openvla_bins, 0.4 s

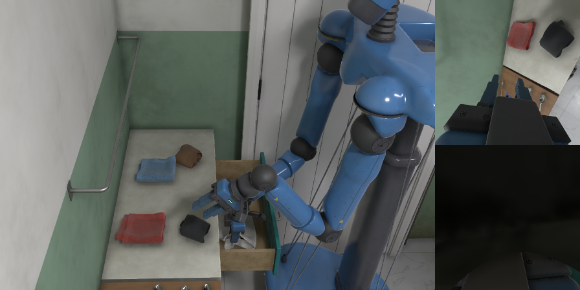R 62 348 1764, -9 74 67, -10 -67 73, 23. L -46 191 1368, -78 46 43, 63 60 50, 39. Base. Camera 2014, 2 -79 -62

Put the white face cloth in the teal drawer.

129 127 126 128 128 128 61 128 128 128 128 128 128 105 128 128 128
